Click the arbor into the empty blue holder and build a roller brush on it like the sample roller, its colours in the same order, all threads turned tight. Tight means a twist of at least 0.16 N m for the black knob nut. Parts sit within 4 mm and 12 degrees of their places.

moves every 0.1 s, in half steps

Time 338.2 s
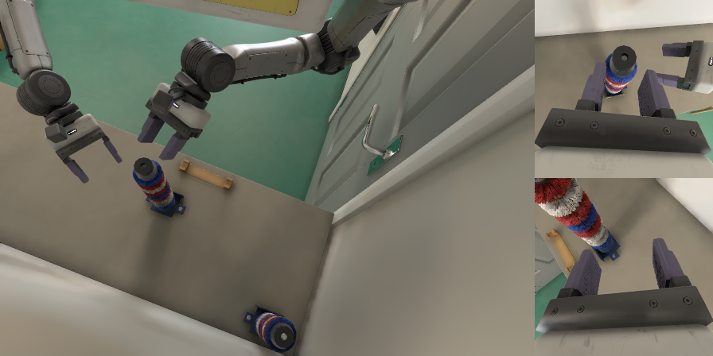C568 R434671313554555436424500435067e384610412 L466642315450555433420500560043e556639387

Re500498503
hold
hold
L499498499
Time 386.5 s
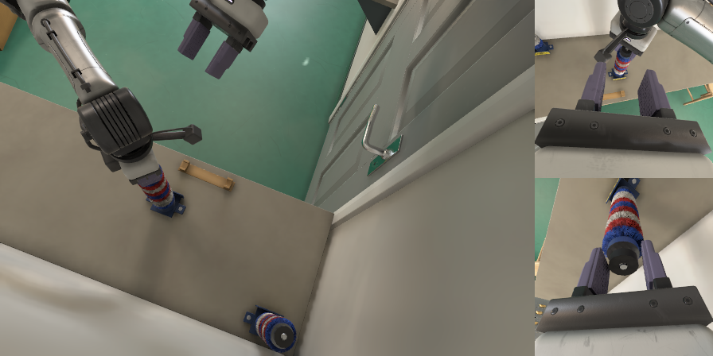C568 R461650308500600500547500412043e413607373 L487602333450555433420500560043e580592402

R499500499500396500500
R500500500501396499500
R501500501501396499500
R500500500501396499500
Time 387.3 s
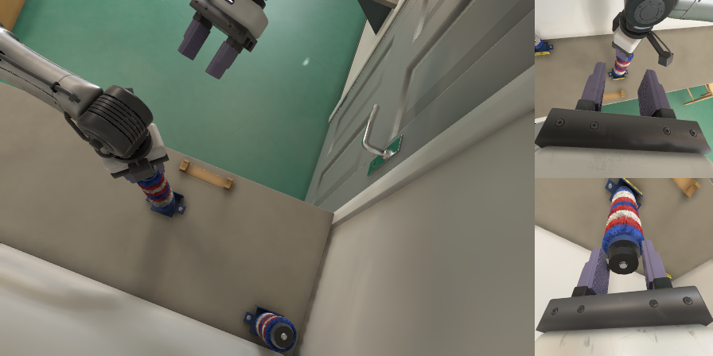C568 R461650308500600501585500552043e390598348 L487602333450555433420500560043e580592402

R500500500501396499500
R500500500500404500500
R500500500500438500500
R500498500500476500500
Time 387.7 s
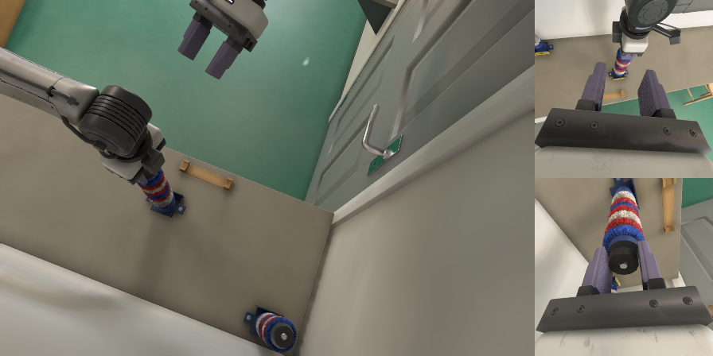C568 R461650308499600500546500589035e386593338 L487602333450555433420500560043e580592402

R500500500500496500492
hold
hold
hold
R500500500500542500492
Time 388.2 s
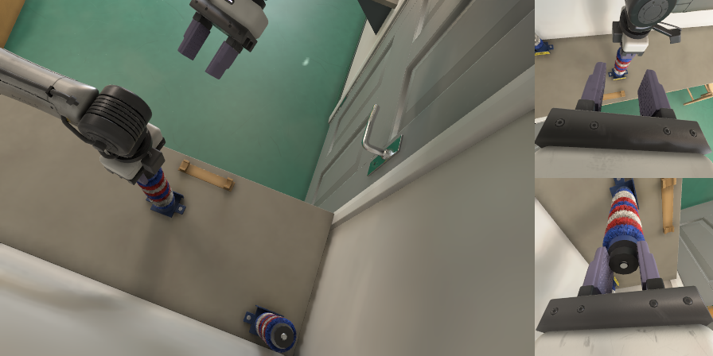C568 R461650308499600500544500590033e386593338 L487602333450555433420500560043e580592402

R500500500500584500500
R501500501500602500500e523524551
R500500500500602500500
R501500501500604500500
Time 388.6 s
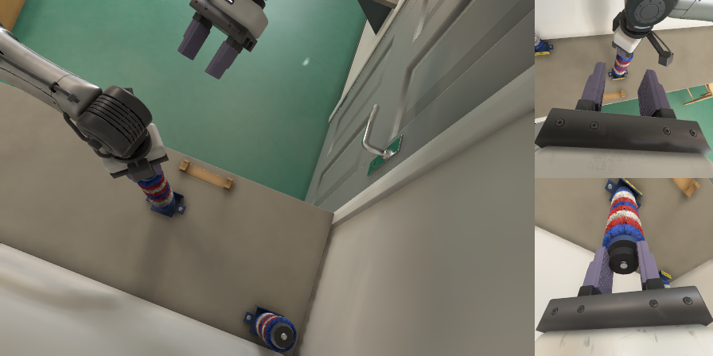C568 R461650308500600501594500535033e390597348 L487602333450555433420500560043e580591402

R501500501499604501500
R503500500500602500500
R503500500500602500500
R503500500499604501500e550522555
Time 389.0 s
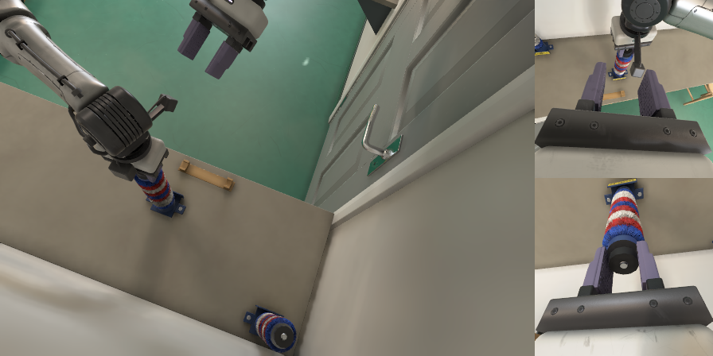C568 R461650308500600501592500461033e399603361 L487602333450555433420500560043e580591402

R503500500499604501500
R503500500500602500500
R503500500500602500500
R503500500500602500500
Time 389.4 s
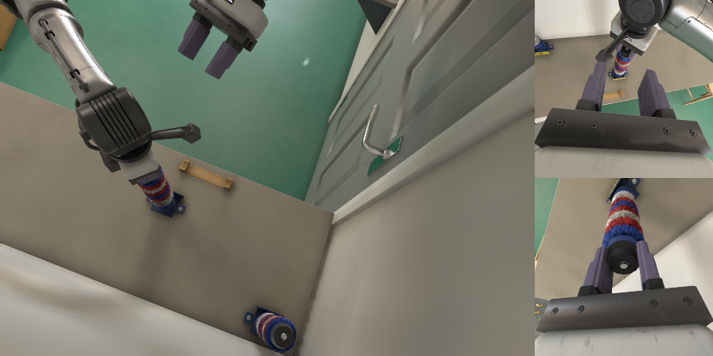C568 R461650308500600500540500408033e412607373 L487602333450555433420500560043e580592402

R503500500500602500500e581508549
R503500500500602500500
R503500500500604500500
R503500500500604500500e598498538
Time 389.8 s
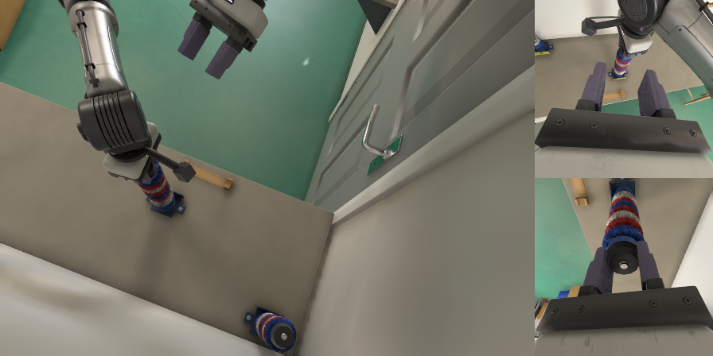C568 R461650308500600500467500405033e430608383 L487602333450555433420500560043e580591402

R501500499500604500500
R500500500500604503500e600488524
R503500500500596503500
R501500499500562500500
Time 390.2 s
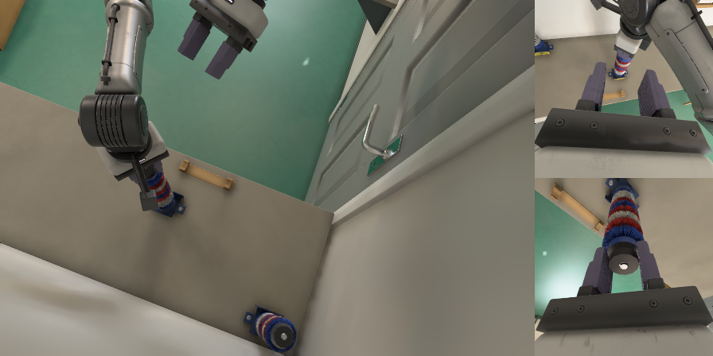C568 R461650308500600500415500448034e450605389 L487602333450555433420500560043e580592402

R501500501500526500500
hold
hold
R501500499500502500527
hold
